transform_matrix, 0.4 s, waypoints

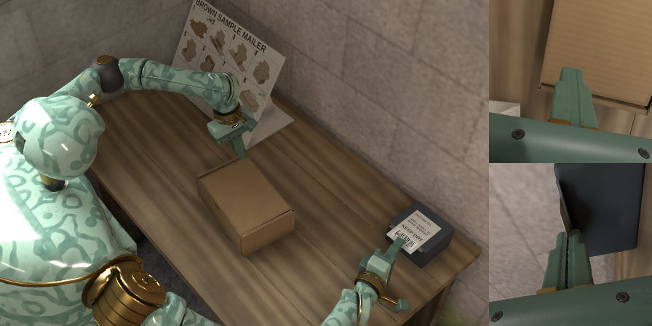R 712 -356 75, 97 23 1, 1 0 -100, 0. L 574 75 144, 7 -21 -98, -99 14 -10, 0. Base. Camera -53 -780 1283, 40 54 -74, 77 -63 -4
right matrix: 0.232 0.013 0.973 0.712 -0.973 0.001 0.232 -0.356 0.002 -1.000 0.012 0.075; gripper: 0.000
left matrix: -0.152 -0.986 0.069 0.574 -0.969 0.135 -0.207 0.075 0.195 -0.098 -0.976 0.144; gripper: 0.000
base: 0.000 0.000 0.000

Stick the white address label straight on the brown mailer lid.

right matrix: 0.234 0.006 0.972 0.698 -0.972 -0.001 0.234 -0.349 0.003 -1.000 0.005 0.116
left matrix: -0.153 -0.986 0.070 0.574 -0.969 0.135 -0.208 0.075 0.195 -0.099 -0.976 0.144
